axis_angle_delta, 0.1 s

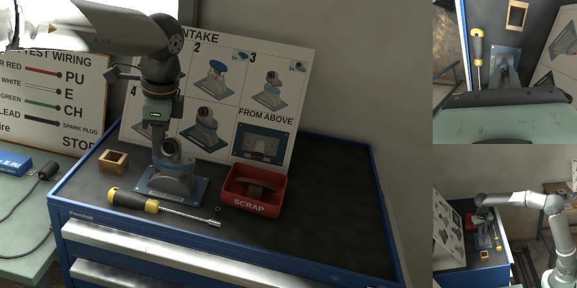R 462 -242 98, -1 0 -100, 97 24 0, 17. Camera -94 -447 522, 81 13 -57, 23 -97 11

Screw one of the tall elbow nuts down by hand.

position: 0.0 0.0 0.1; rotation: 0.01 -0.05 1.00 9.5; gripper: 0.0
